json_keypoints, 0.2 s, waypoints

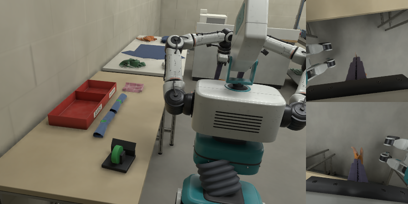R 486 -68 287, 14 12 -98, -99 1 -14, 2. L 487 52 287, 14 7 -99, 99 -1 14, 2. Base. Camera -952 177 770, 90 14 -42, 18 -98 5
{"right": {"points": [469.0, -82.2, 404.8, 496.7, -67.8, 288.4, 474.9, -67.7, 285.4]}, "left": {"points": [470.3, 42.9, 405.1, 497.8, 51.6, 288.1, 476.1, 51.7, 285.0]}, "base": [0.0, 0.0, 0.000]}

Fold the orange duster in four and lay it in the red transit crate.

{"right": {"points": [469.4, -81.8, 404.7, 496.1, -67.6, 288.2, 476.3, -67.4, 285.4]}, "left": {"points": [470.0, 44.7, 405.1, 496.6, 53.2, 287.9, 476.8, 53.3, 285.2]}, "base": [13.1, -0.3, -0.024]}
